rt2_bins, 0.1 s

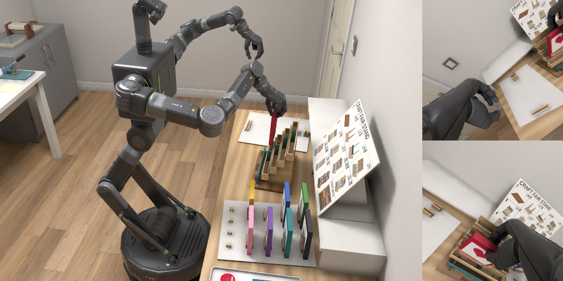R 537 72 265, 2 0 -100, 100 0 2, 11, tips 15 32 124, 23 58 125, 6 58 125, -10 43 56, -22 42 51. L 370 431 360, 0 0 -100, -100 0 0, 16, tips 15 -31 124, 24 -62 126, 6 -63 125, -10 -40 66, -21 -39 60. Base. Camera 661 -1388 1128, -22 79 -57, 96 26 -1

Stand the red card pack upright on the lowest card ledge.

0 128 128 127 128 128 128 255 128 128 128 128 128 128 128 128 128 128 128 128 128 128 128 128 128 128 128 128 128 213 128 128 128 128 128 128 128 128 128 128 128 128 128 128 128 128 128 128
